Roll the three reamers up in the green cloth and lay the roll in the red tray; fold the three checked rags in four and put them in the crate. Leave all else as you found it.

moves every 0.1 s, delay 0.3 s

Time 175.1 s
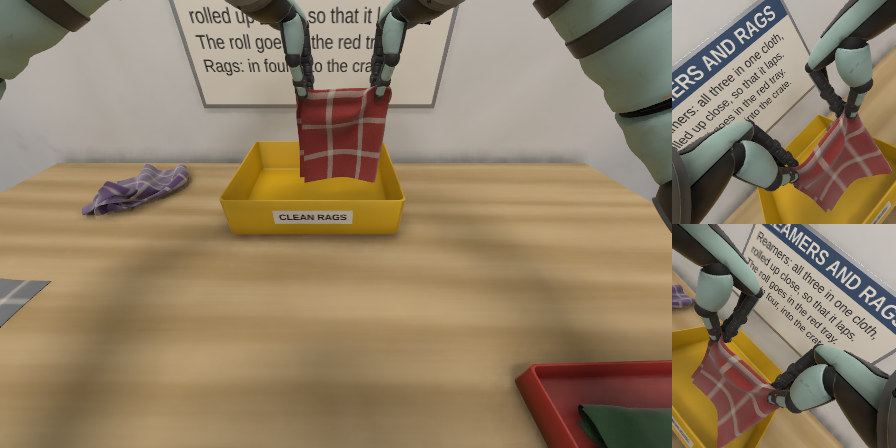C539 R514516347483598508486489598000t513530605i518540605m503543604e573519285 L489516347517598508486510401000t510470605i518461604m502460604e425510281 E500518

R498516497499500500500 L497516497
R499516496 L498517497499500500500
R499517496 L499517496
R500518496499500500500 L499517496499500500500
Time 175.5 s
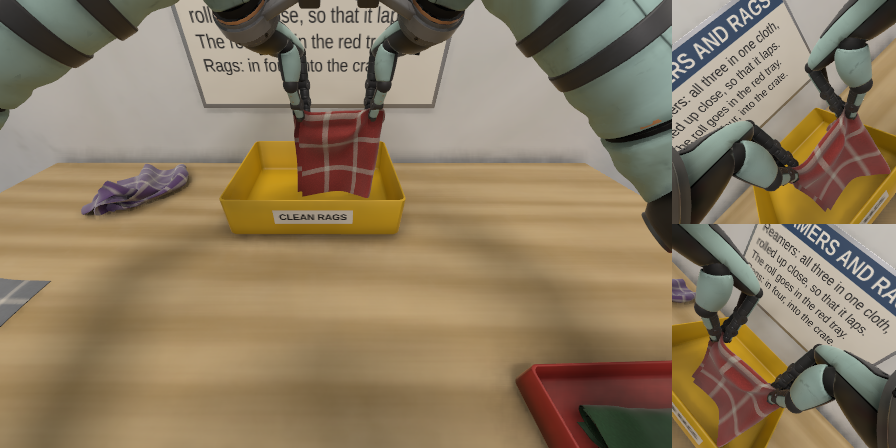C539 R512524346483598507486490599000t513530605i518540605m503543604e575523286 L487524346517598507487510401000t510470605i518461604m502460604e421513281 E500518

R500517496 L499517496
R500517497499500500500 L500517496499500500500
R501516497 L500516497
R501514500498499500500 L500514501498500500500
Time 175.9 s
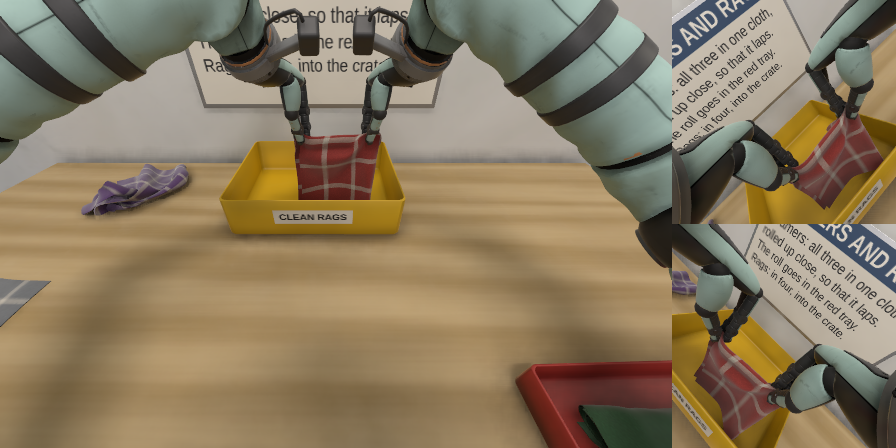C539 R512532345483598506486492599000t513530605i518540605m503543604e578528287 L487532345517598506487508401000t510470605i518461604m502460604e417517281 E500518

R500512505 L499512505
R500511510498500500500 L499511510499501500500
R500510513 L500511514498501501500
R501510515499500499500 L500510515
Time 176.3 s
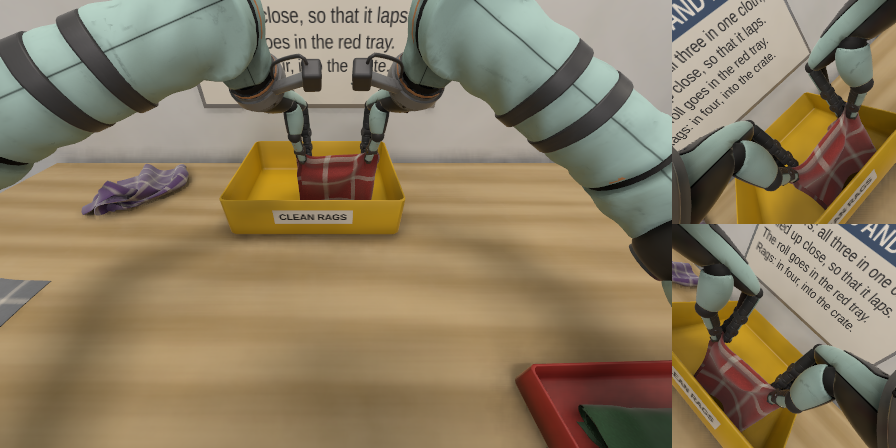C539 R512539345483599504485494599000t513530605i518540605m503543604e580532287 L487539345517599504487506401000t510470605i518461604m502460604e415521282 E500518

R501511516499500499500 L500510515499500500500
R500510515499500500500 L499510514
R500510513499500500500 L499510513499500500500
R501511512499500500500 L500511513
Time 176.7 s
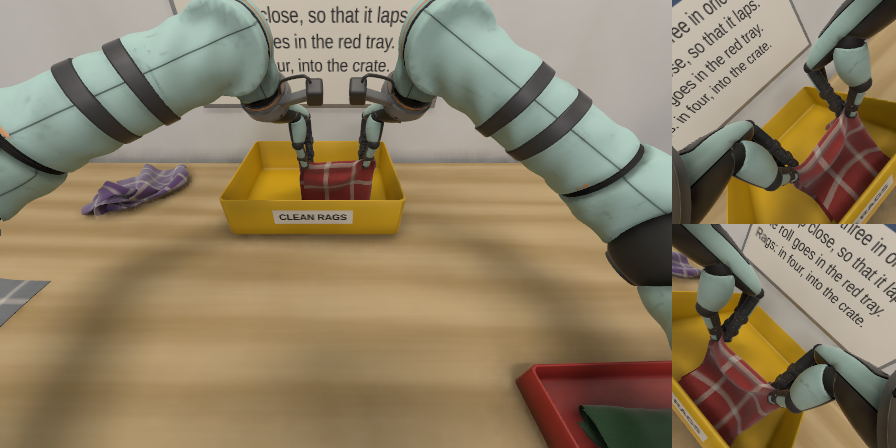C539 R512545351484599501485496599000t513530605i518540605m503543604e577535288 L487545351516599501486504401000t510470605i518461604m502460604e418524284 E500518

R501511512 L500511512499500500500
R500510512499500500500 L500511512
R500511512 L499511512499500501500
R500511512 L499511512
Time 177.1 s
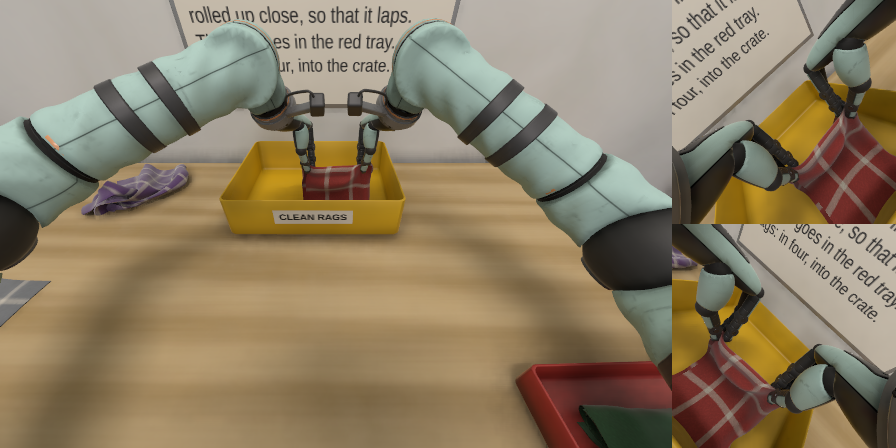C539 R512551358484599499485499599000t513530605i518540605m503543604e573538289 L487551358516599499486502401000t510470605i518461604m502460604e422528286 E500518

R501511512 L500511512
R501511512500501500500 L500511512
R500511512 L500511512
R500511511 L499511512
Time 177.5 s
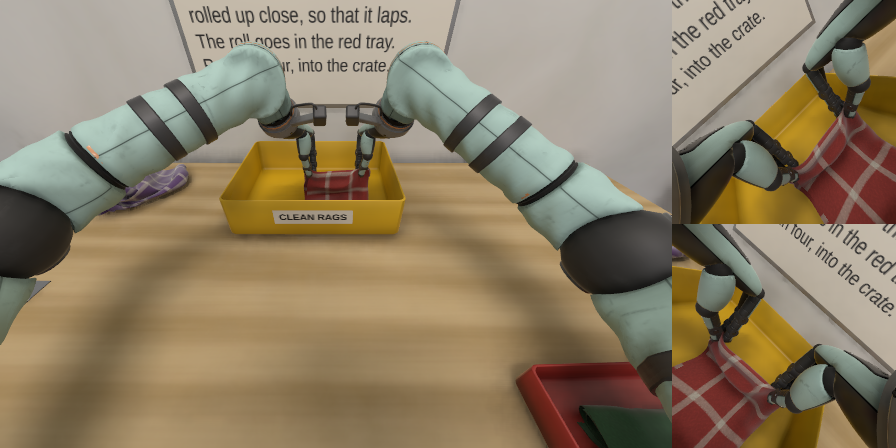C539 R512556364485599498485500599000t513530605i518540605m503543604e569540290 L487556364515599497486500401000t510470605i518461604m502460604e427531288 E500518

R501511511 L499511512
R501510512 L500510512
R501510512 L500510512
R501509512 L500510513
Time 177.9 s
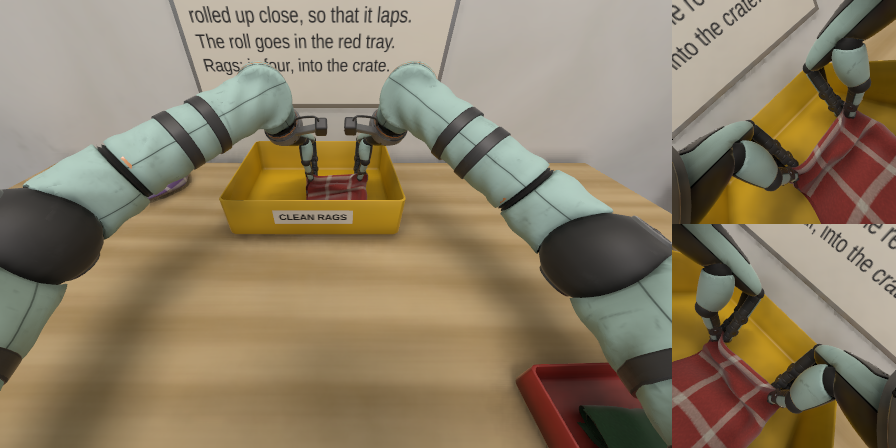C539 R512562370485599497486500599000t513530605i518540605m503543604e565542291 L486562370515599497486499401000t510470605i518461604m502460604e431534289 E500518

R500509512 L499509512
R500507510 L499507509
R500504506 L499505506
R501501502
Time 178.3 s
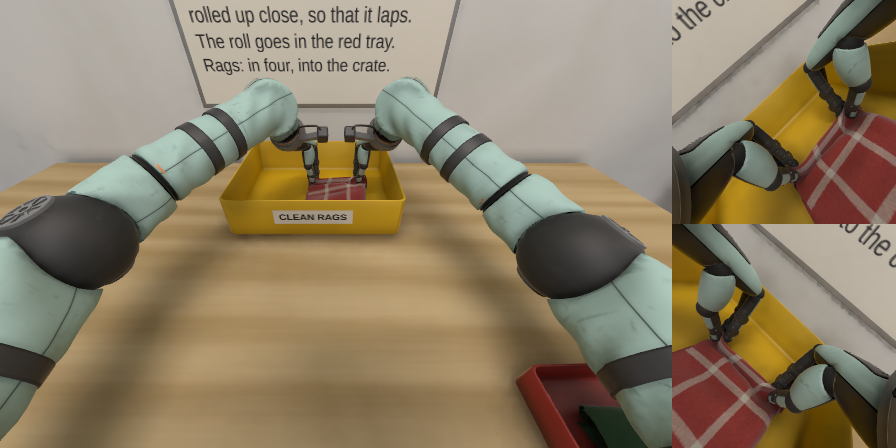C539 R512567376484599497486501599000t513530605i518541605m503543604e559542291 L487567376516599497486499401000t510470605i518461604m502460604e439536290 E500518

hold
hold
L499499497
R501498496 L500498497
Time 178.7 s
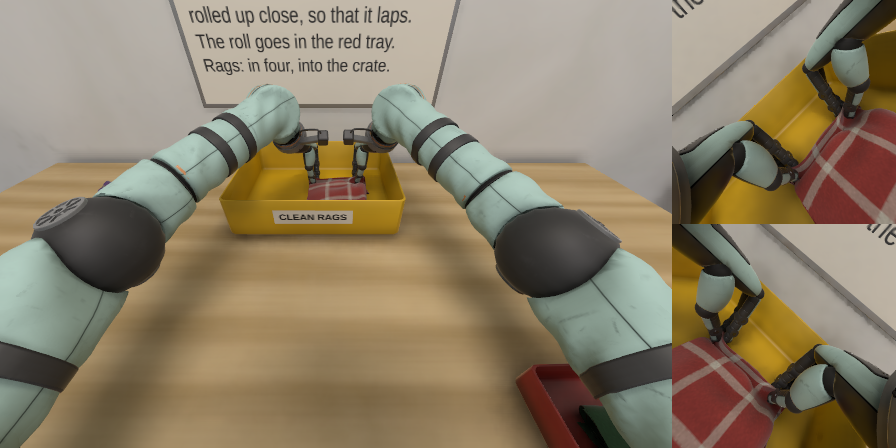C539 R512569380484599497486500599000t513530605i518541605m503543604e552540291 L487569379515599497486500401000t510470605i518461605m502460604e445537290 E500518

R501492493 L500492493
R502484489 L499484489
R501477485 L498477486
R501473483 L499472483
R501471483 L499471482
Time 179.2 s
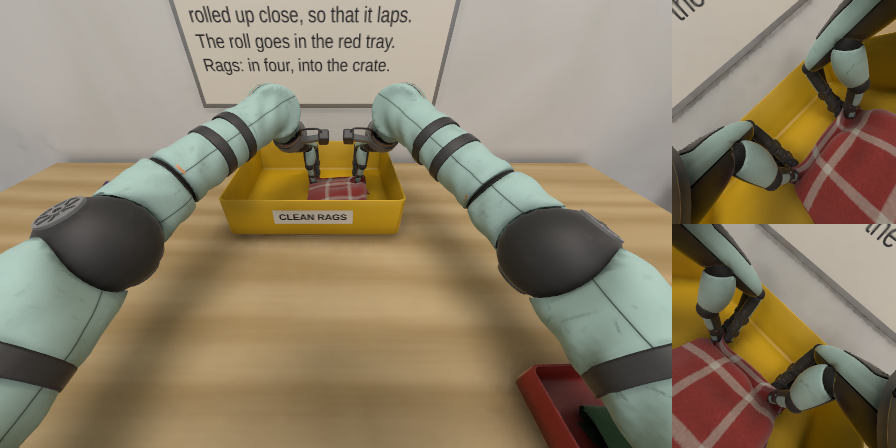C539 R512569379485599498486500599000t513530605i518541605m503543604e553540291 L487569379515599498486500401000t510470605i518461605m502460604e444537290 E500518

R500471482500499500500 L499472482
R500472482501499500500 L499472483501500499500e490487497
R501472482501500501500 L499471483
R501471482501500501500 L499471481501500500500
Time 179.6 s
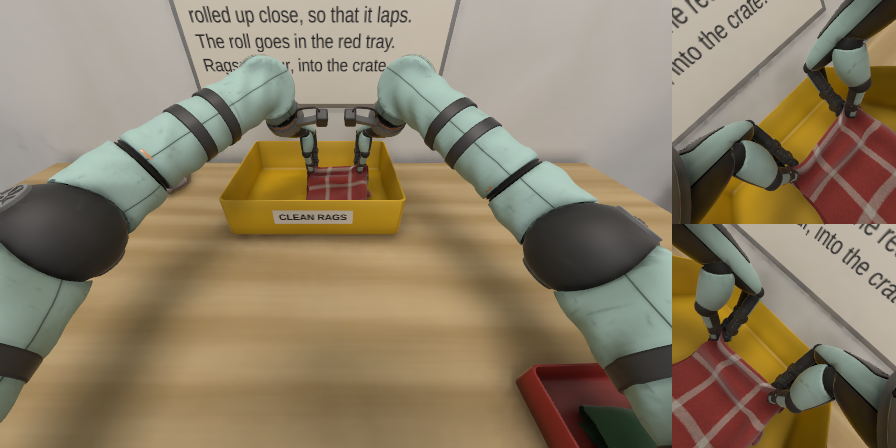C539 R512559374485599498486500599000t513530605i518541605m503543604e560538291 L486559374515599498486500401000t510470605i518461605m502460604e437533289 E500518

R501472482501500500500 L499473481502500500500
R500472481502500500500 L499472482
R500472481 L499472481501500499500
R501472481501500500500 L500472480502500499500
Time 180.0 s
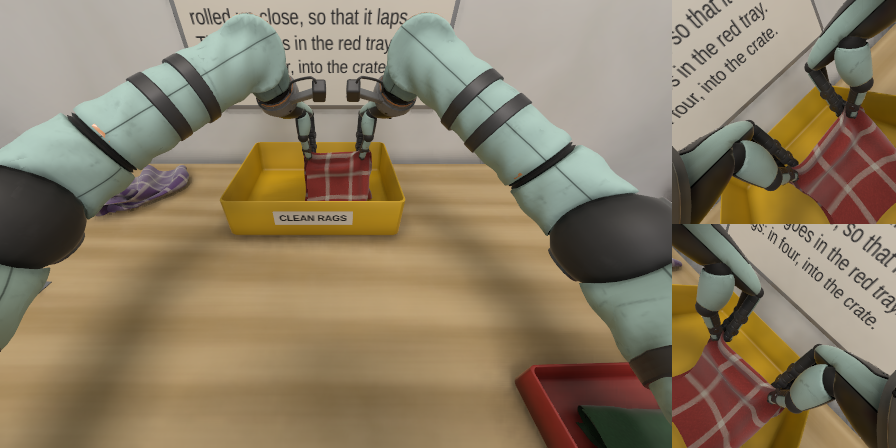C539 R512548367484599500486498599000t513530605i518541605m503543604e565535290 L486548367516599500487502401000t510470605i518461605m502460604e431527288 E500518

R501470481501500501500 L499471481
R501468480501499501500 L499468481501501500500
R501468480501499500500 L499467480
R500469480501500500500 L500470479501500500500
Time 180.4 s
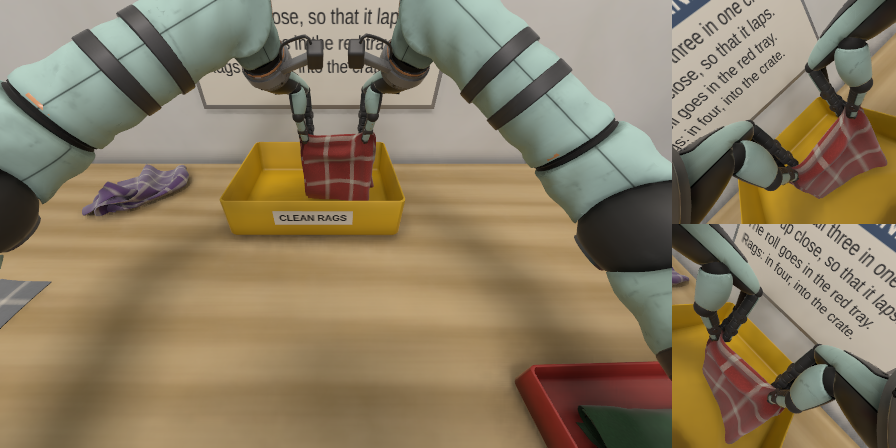C539 R512535359484599503486495599000t513530605i518541605m503543604e568531289 L486535359517599504487506401000t510470605i518461605m502460604e426522286 E500518

R500473479501500500500 L499473479501500500500
R501481477 L499481477
R501488475 L500489475
R501494471 L500494471
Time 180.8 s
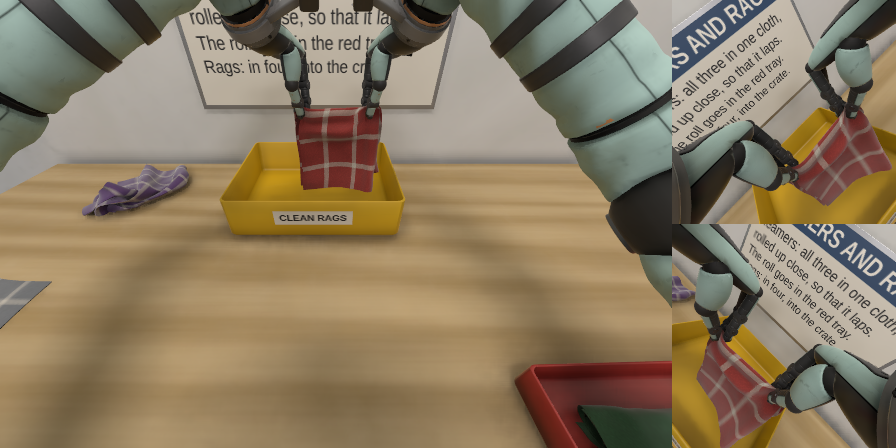C539 R512522351483598505486492599000t513530605i518541605m503543604e570524287 L486522351517598505487508401000t510470605i518461605m502460604e424515283 E500518

R500498467499500500500 L499497467499500500500
R500499466498500500500 L499499466498500500500
R501500467497500500500 L500501467497500500500
R501504473 L500504473
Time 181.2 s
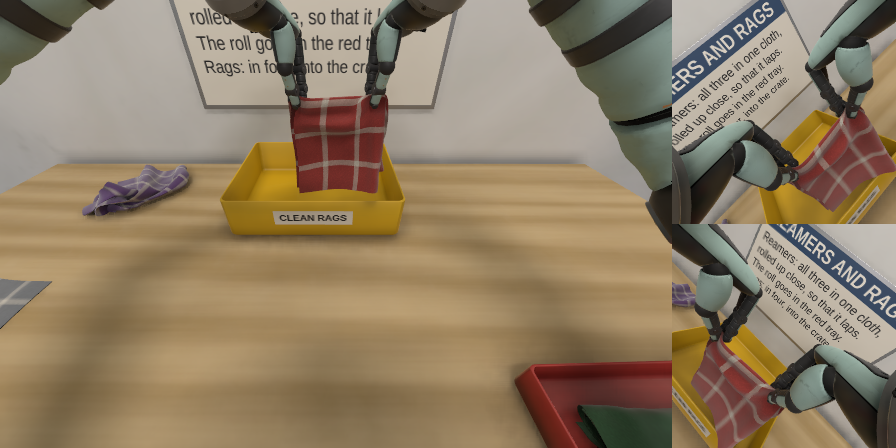C539 R512517342484598506486492599000t513530605i518541605m503543604e575521285 L487517342517598506487508401000t510470605i518461605m502460604e420511280 E500518

R501509480498499500500 L500509480498501501500
R500518486497499499500 L499519486
R500526489 L499526489498500500500
R500525493498500500500 L499525493498500500500
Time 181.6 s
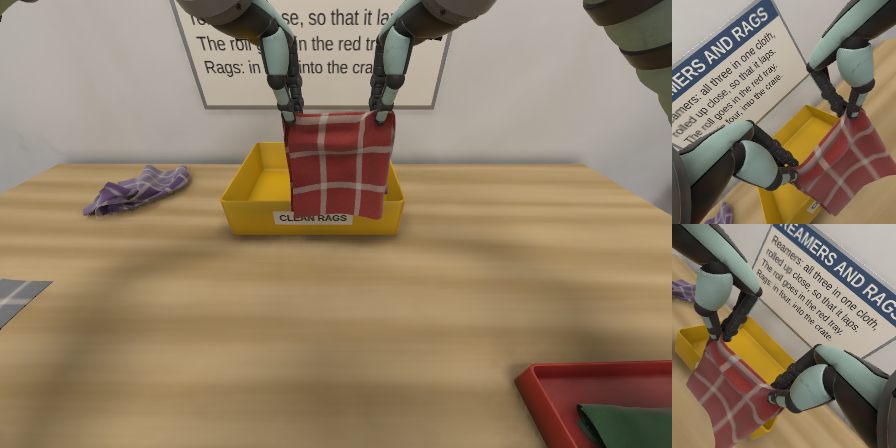C539 R512519327484599504486493599000t513530605i518541605m503543604e582519283 L487519327517598504487507401000t510470605i518460605m502460604e414509277 E500518

R501519496 L500519495
R501509497 L500510497
hold
R500499498 L499499498
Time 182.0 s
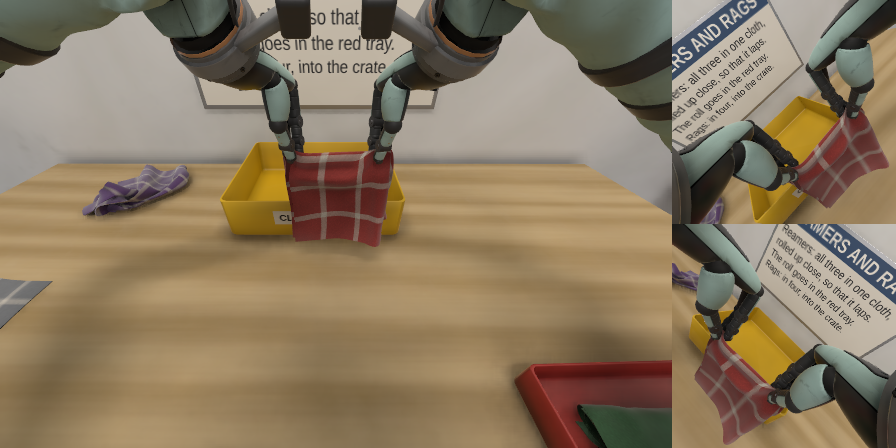C539 R512529323484599502486496599000t513530605i518541605m503543604e586523282 L487529323516599502487504401000t510470605i518460605m502460604e410512276 E500518

R500499499
hold
hold
hold
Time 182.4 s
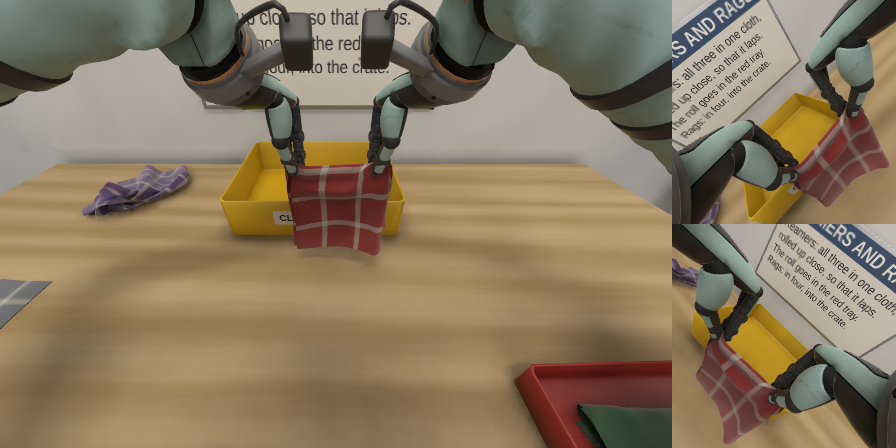C539 R512532322484599501486497599000t513530605i518541605m503543604e587524283 L487532322516599502487504401000t510470605i518460605m502460604e409514276 E500518

hold
hold
hold
hold
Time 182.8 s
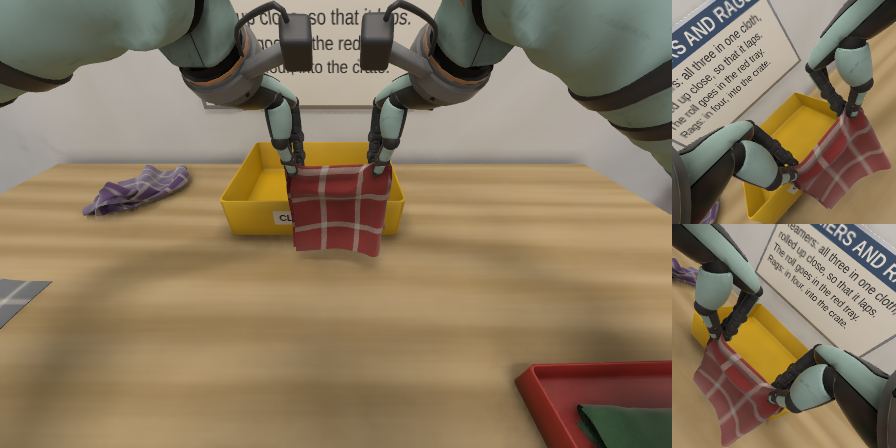C539 R512532322484599501486497599000t513530605i518541605m503543604e587524283 L486532322516599502487504401000t510470605i518460605m502460604e409514276 E500518

hold
hold
hold
hold
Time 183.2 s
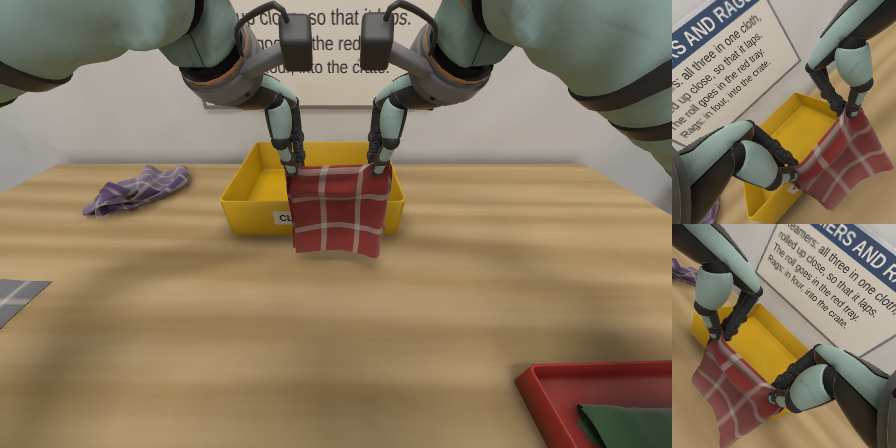C539 R512532322484599501486497599000t513530605i518541605m503543604e587524283 L486532322516599502487504401000t510470605i518460605m502460604e409514276 E500518

hold
hold
hold
R500499503 L500500503
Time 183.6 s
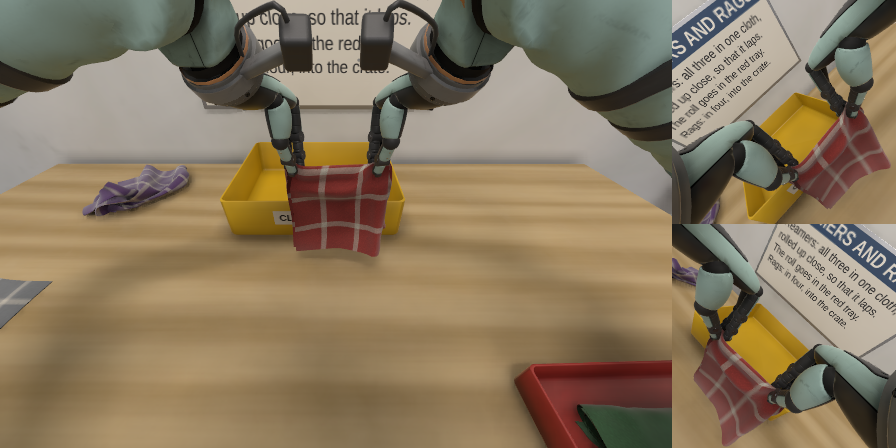C539 R512532322484599501486497599000t513530605i518541605m503543604e587524283 L486532322516599502487504401000t510470605i518460605m502460604e409514276 E500518

R500501508 L500502508
R501503512 L499503512
R501504515 L499504515
R500505515 L500505515
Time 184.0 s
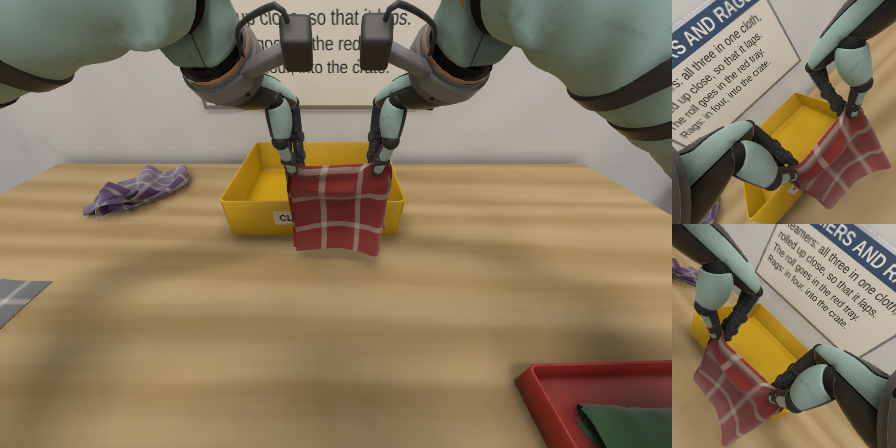C539 R512532323484599501486497599000t513530605i518541605m503543604e586525283 L487532323516599502487504401000t510470605i518460605m502460604e409514277 E500518

R500506514 L500506514
R501507513 L500507513500500500500
R500508513500500500500 L499508513499500500500
R500508512499500500500 L499510512
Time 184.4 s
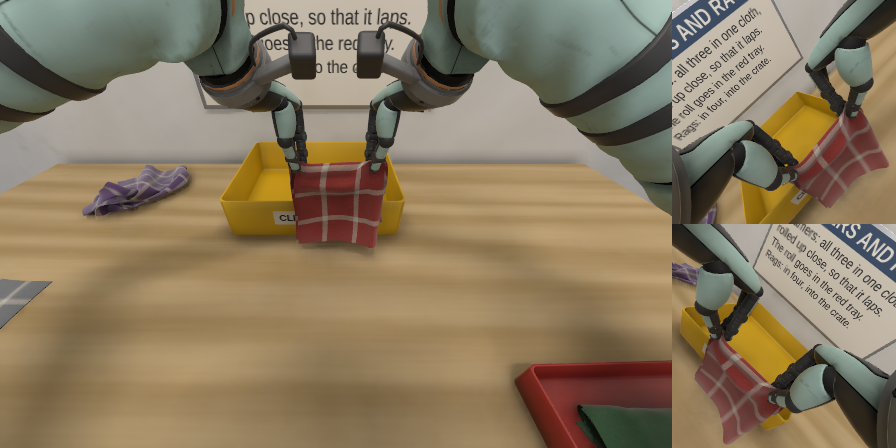C539 R512535330484599501486497599000t513530605i518541605m503543604e584528284 L487535330516599501487504401000t510470605i518460605m502460604e411517279 E500518

R500510512 L500510511
R500511511 L500511511499500500500
R501511511499500500500 L499512511
R501512511e493515504 L499512511
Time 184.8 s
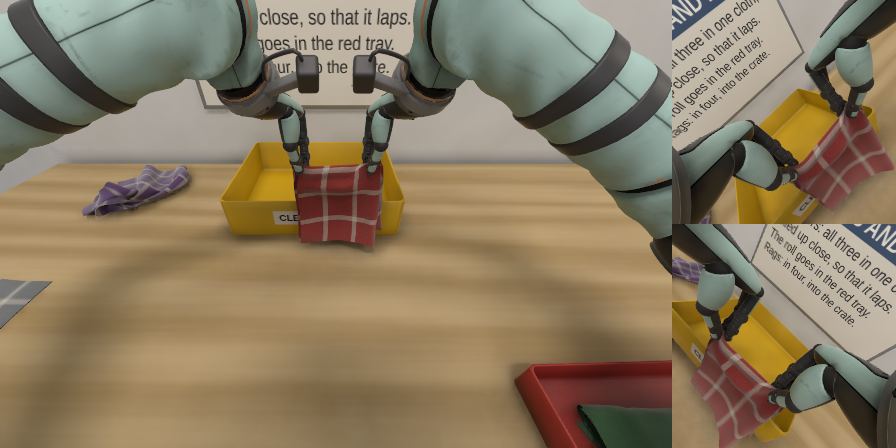C539 R512539336484599500486498599000t513530605i518541605m503543604e583531286 L486539336516599500487502401000t510470605i518460605m502460604e413520281 E500518

R500512511 L500512510499500500500
R500512511500500500500 L500511511
R501511511 L500512511
R500511510500500500500 L499512510
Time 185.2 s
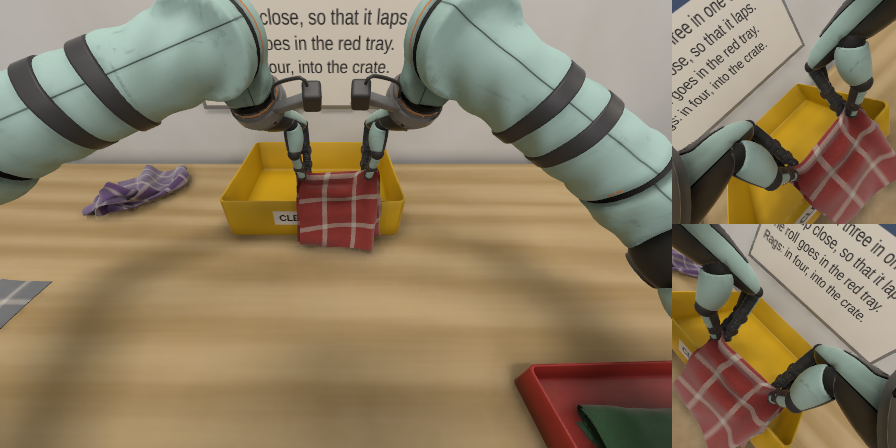C539 R512544340484599498486500599000t513530605i518541605m503543604e581536287 L486544340516599499487501401000t510470605i518460605m502460604e414524283 E500518

R500512510 L499512510
R500512511 L499512510
R501512511 L500512510
R501511510 L500511511
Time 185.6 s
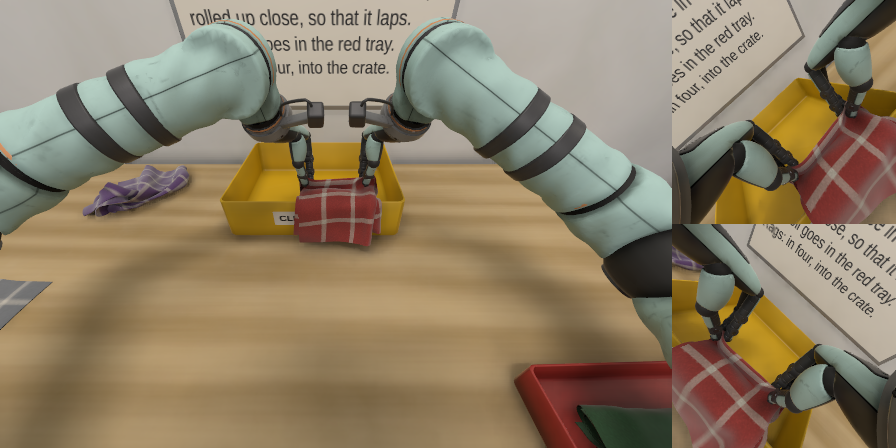C539 R512550346485599498486500599000t513530605i518541605m503543604e579540288 L487550346516599498487500401000t510470605i518460605m502460604e416528284 E500518

R501510511 L499511511
R500510511 L499511511
R500510511 L499510512
R501510513 L500509512
